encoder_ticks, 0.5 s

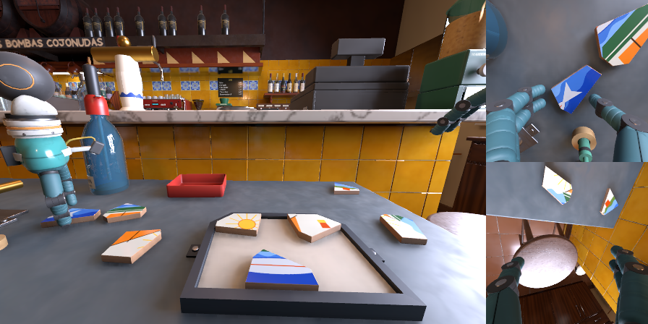R joints 32 91 11 131 77 -94 36, 441 -383 159, 41 -15 -90, 90 24 37, 126, tips 0 -75 146, 12 74 147, -12 74 147. L joints 87 91 -73 111 -93 72 -89, 480 367 24, 9 4 -99, -67 -74 -9, 66, tips 0 42 145, 12 -41 147, -12 -40 146. Torso joints 403. Base. Camera 191 2 184, 98 2 -21, 2 -100 0
2411,3088,2168,3541,2922,982,2455,126,0,-75,146,12,74,147,-12,74,147,3042,3082,1215,3311,988,2869,1034,66,0,42,145,12,-41,147,-12,-40,146,403,0,0,2048

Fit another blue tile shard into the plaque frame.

2411,3088,2168,3541,2922,981,2455,126,0,-75,146,12,74,147,-12,74,147,3060,3065,1231,3256,1057,2930,757,66,0,42,145,12,-41,147,-12,-41,146,403,0,0,2048
